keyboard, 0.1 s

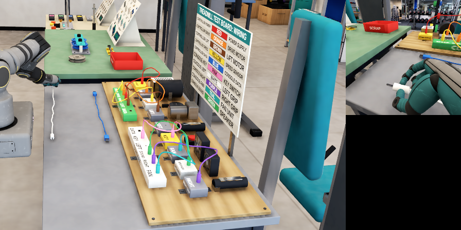R -503 703 1956, -17 71 68, 97 0 24, 3, tips 14 28 90, 17 48 92, 5 38 52. Base. Camera 1542, 3 38 92, 100 -7 0

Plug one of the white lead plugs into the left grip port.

> d3 r7 s4 x3
